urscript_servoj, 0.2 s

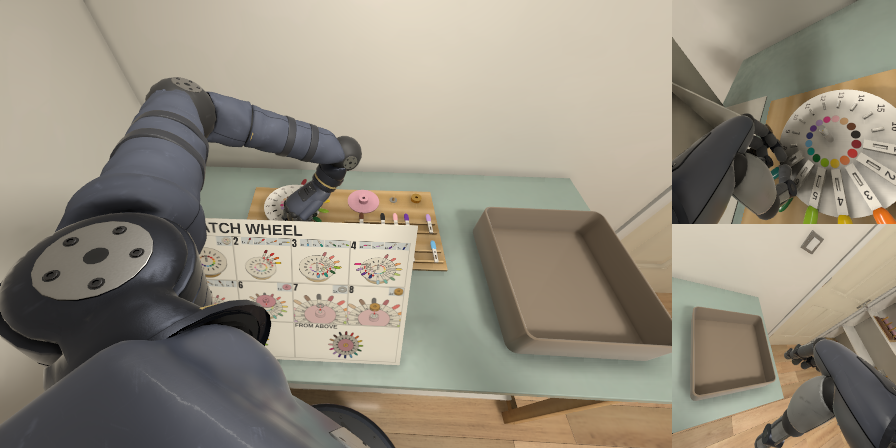R joints 103 52 -71 122 78 -98 67, 475 -183 417, 0 0 -100, 100 0 0, 96, tips 15 -12 123, 21 106 124, 4 106 125, -13 107 122, -28 104 102. L joints 80 59 -111 87 90 -98 -170, 402 440 54, 1 4 -100, 94 -33 -1, 0, tips 18 -36 106, 19 -56 108, 6 -43 70, -10 -41 63, -21 -39 56. Torso joints 721. Base. Head 43 51. Camera 106 51 646, 46 42 -78, 68 -74 0
servoj([1.8009, 0.9039, -1.2310, 2.1259, 1.3582, -1.7087, 1.1648]) # right
rq_move(0) # right
set_thumb([0.015, -0.012, 0.123]) # right
set_index([0.021, 0.106, 0.124]) # right
set_middle([0.004, 0.106, 0.125]) # right
set_ring([-0.013, 0.107, 0.122]) # right
set_little([-0.028, 0.104, 0.102]) # right
servoj([1.3987, 1.0330, -1.9389, 1.5201, 1.5749, -1.7030, -2.9595]) # left
rq_move(255) # left
set_thumb([0.018, -0.036, 0.106]) # left
set_index([0.019, -0.056, 0.108]) # left
set_middle([0.006, -0.043, 0.070]) # left
set_ring([-0.010, -0.041, 0.063]) # left
set_little([-0.021, -0.039, 0.056]) # left
set_torso([0.721])
set_base([0.000, 0.000, 0.0000])
set_head([0.7418, 0.8967])

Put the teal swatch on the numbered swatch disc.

servoj([1.3969, 1.0325, -1.9383, 1.5160, 1.5738, -1.7015, -2.9630]) # left
set_thumb([0.018, -0.037, 0.106]) # left
set_index([0.019, -0.054, 0.107]) # left
set_middle([0.006, -0.043, 0.071]) # left
set_base([0.000, 0.000, -0.0001])
set_head([0.7404, 0.8961])
